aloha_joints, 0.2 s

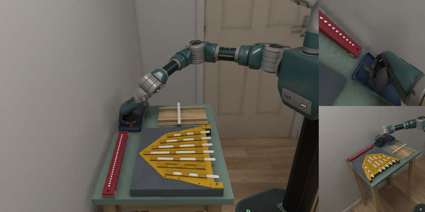R joints 92 51 -100 83 -124 66 -120, 668 -315 860, -4 -12 -99, 94 -34 0, 2, tips 17 33 107, 20 56 108, 7 45 63, -10 43 56, -22 42 51. Torso joints 600. Base. Camera 813 617 1472, -25 -83 -49, -94 33 -7
[1.601, 0.886, -1.745, 1.445, -2.165, 1.151, -2.102, 0.02, 0.017, 0.033, 0.107, 0.020, 0.056, 0.108, 0.007, 0.045, 0.063, -0.010, 0.043, 0.056, -0.022, 0.042, 0.051, 0.600, 0.000, 0.000, 0.000]

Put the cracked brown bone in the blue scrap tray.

[1.594, 0.886, -1.746, 1.448, -2.171, 1.146, -2.093, 0.00, 0.017, 0.035, 0.106, 0.020, 0.054, 0.107, 0.007, 0.045, 0.063, -0.011, 0.043, 0.055, -0.021, 0.041, 0.051, 0.600, 0.000, 0.000, 0.000]
